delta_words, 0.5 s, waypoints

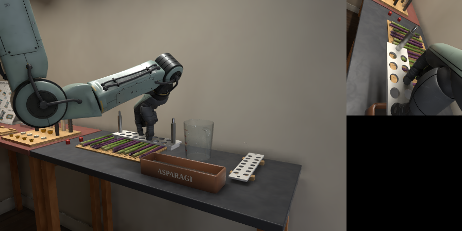R -98 226 835, -2 100 3, -50 -4 86, 24, tips 20 26 148, 20 86 150, 8 54 76, -14 52 67. Base. Camera 354, 0 18 98, 100 0 0

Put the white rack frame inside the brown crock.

R right 111 down 19 near 65 tipaway 0 close 15t501514497i502486497m500500500r500500500
